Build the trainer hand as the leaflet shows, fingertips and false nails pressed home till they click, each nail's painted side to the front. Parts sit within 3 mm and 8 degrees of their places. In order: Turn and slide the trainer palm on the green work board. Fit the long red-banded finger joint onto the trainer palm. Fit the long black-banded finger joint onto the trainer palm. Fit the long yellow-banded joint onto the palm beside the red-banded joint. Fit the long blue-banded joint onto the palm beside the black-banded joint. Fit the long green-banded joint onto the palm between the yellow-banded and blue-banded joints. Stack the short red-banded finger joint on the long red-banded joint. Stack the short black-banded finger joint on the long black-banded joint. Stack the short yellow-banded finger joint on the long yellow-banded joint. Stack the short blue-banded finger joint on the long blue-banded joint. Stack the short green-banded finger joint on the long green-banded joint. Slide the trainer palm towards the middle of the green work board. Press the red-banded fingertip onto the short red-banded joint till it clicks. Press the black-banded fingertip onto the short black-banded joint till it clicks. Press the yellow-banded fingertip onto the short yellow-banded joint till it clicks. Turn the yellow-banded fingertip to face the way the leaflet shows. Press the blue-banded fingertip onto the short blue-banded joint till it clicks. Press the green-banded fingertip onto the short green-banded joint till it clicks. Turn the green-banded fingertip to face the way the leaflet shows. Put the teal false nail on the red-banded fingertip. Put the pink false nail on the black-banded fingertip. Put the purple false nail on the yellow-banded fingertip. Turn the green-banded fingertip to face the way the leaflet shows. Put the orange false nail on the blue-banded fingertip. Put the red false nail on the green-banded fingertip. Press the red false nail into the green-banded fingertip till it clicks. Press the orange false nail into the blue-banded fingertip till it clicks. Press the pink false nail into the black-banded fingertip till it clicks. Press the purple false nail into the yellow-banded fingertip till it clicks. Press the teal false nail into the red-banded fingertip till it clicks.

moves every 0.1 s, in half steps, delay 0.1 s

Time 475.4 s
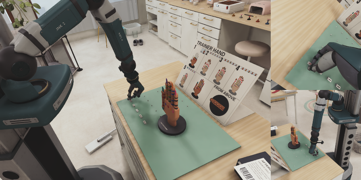C536 R473663458454588488581547535000t518527626i520541616m505540564e452521431

Rt501505500
hold
Rt501504500
Rt501506499i500499499
hold
Rt502507499
Rt502507499
R502494502i500498499
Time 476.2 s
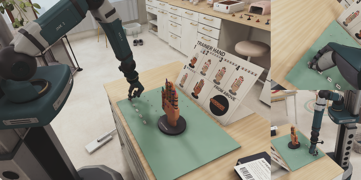C536 R472663458454588488581547535000t519531626i520542616m505540564e452521431

R502486500t502507499
R506472495t502508499
R513456489500500498500
R524442474502500496500
R534428459502502496500t499507498
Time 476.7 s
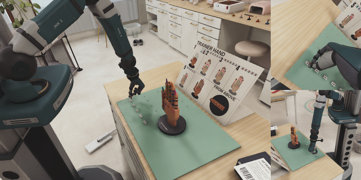C536 R475655456456589488582546535000t520533627i520543617m505540564e451514427

R542418452500502496500t500508498
R546414450500502496500
R546414448500502496500t502509498
R546416448499502494500
R548414448499502494500
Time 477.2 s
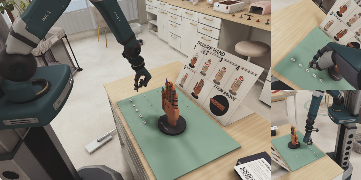C536 R487633443460591490585541533000t519533626i520544617m505540564e447497412

R546414448499502494500
R546416448498500496500
R547416446498500496500
R549416445497500494500
R549418443497500494500
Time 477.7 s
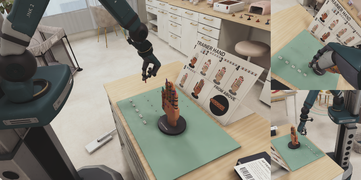C536 R499611430465593489587537532000t519534626i520544617m505540564e439486399

R551422443497500494500
R555428441497500492500
R557440437497500492500
R558456435495500492500
R555478439495498494500
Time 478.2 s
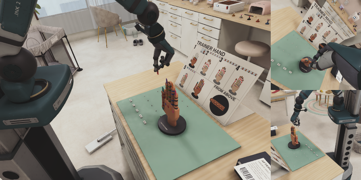C536 R513594415471595487590532531000t519534626i520544617m505540564e436482390

R547498446495498494500
R529518463
R514530481
R505524491
R502510498
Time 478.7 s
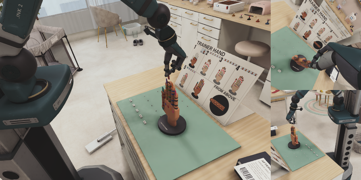C536 R520598407473595485590531531000t519534626i520544617m505540564e441485388

hold
hold
hold
R500506498498494500500
R500510498496490500500
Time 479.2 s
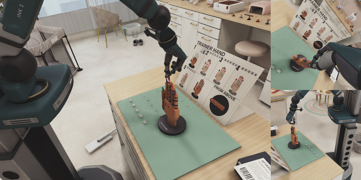C536 R520598407473595484590531532000t519534626i520544617m505540564e441485388

R502512500496492500500
R504512502
R504512502
R502512500500500500500
R502512500
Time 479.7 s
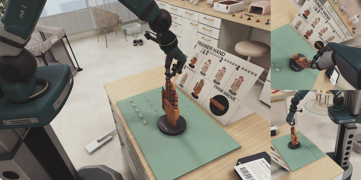C536 R520601407474595482588531535000t520533626i520544617m505540564e443487389

R502512498
R502508498
R500504498
hold
hold
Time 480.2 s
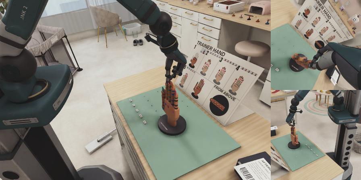C536 R521603406474595482588531535000t520533626i520543617m505540564e444487389

Rt503498500i500498500
Rt505497500
Rt506498500
Rt506498499
Rt505498499
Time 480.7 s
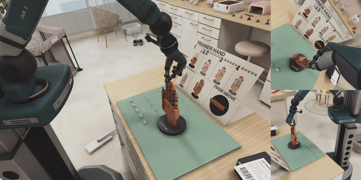C536 R521603406474595482588531535000t525529627i520542617m505540564e444487389

Rt502499499i500501501
R500500500t498497500
Rt495495501i500503502
Rt496494501i500502501
Rt497495500i500501500
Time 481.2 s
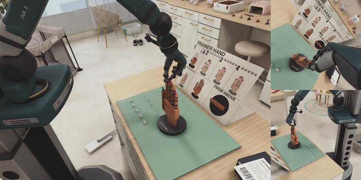C536 R521603406474595482588531535003t523524626i520544619m505540564e444487389

Rt498497499i500499499
Rt498498499
R500498500t498497500
R500488500t498496500
R502476502
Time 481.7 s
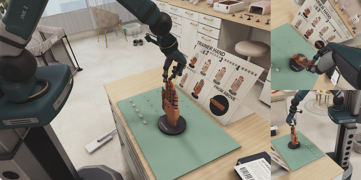C536 R521602406474595482588531535007t521519626i520543618m505540564e444487389

R502466500
R500462500
R500474500
hold
hold
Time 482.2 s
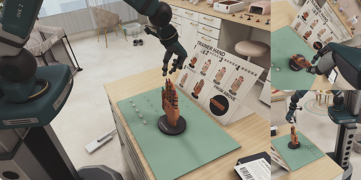C536 R521596407474595482588531535009t520517626i520543618m505540564e441485388

hold
R498500498502504496500t495515499i498510505m501503510
R496500498505510491500t495514498i495517507
R494500497509516485500t497520496i496508504m501503506
R492500497513520483500t499508498i497506502m500502503
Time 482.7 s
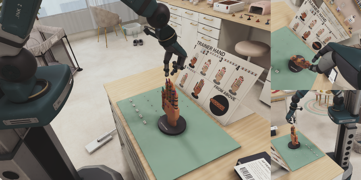C536 R521596407478597486592525531003t515531624i517556624m506543573e439483388

R490502495514522481500t501511497i500495498m500501499
R491502495516524478500t500499500i500503501m500500501
R492502497516522480500t500504499i500497499m500500499
R492502497515518483500t500506498i501495498m500500497
R494504497513514485500i501494498m500500497
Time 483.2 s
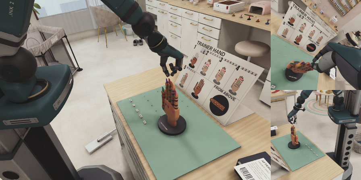C536 R519596406494600502599506514000t516539622i517553623m506544572e433480386

R496502496509512489500t500493503i499508503m500500502
Rt499492503m500499503
R498500500502502498500
Rm500500501
Rt500499500
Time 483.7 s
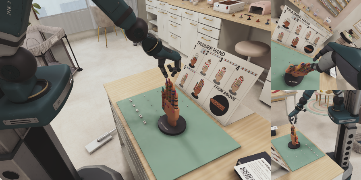C536 R518597406500600507600500509004t515533624i516561626m506543574e432479386

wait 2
R500510500
R500518498
R500522498
R500518498
R500512500
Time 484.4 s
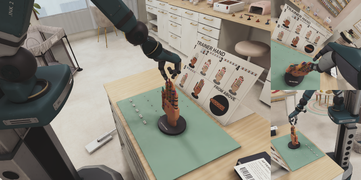C536 R518600406500600507600500509004t515533624i516561626m507543574e435481386

hold
hold
hold
Rt500505500i500495500
hold
Rt500505500i500494500
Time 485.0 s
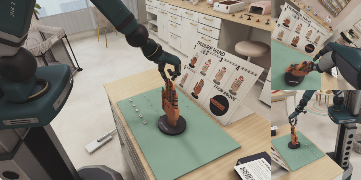C536 R518601406500600507600500509001t515535624i516559626m507543574e435481386

Rt500505500i501494500
Rt500504500i501494500
Rt500504500
Rt500505498i501493498
Rt502515494i503484494m500500498
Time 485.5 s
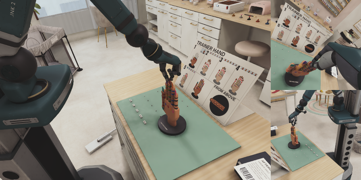C536 R518601406500600507600500509000t515539625i517553626m506543574e435481386

R500498500t503524489i505475488m500500497
Rt504526488i505473486m500500497
R498504500t503526488i503473486m500500497
R498512500m500500497
R496516498t505526488m500500497
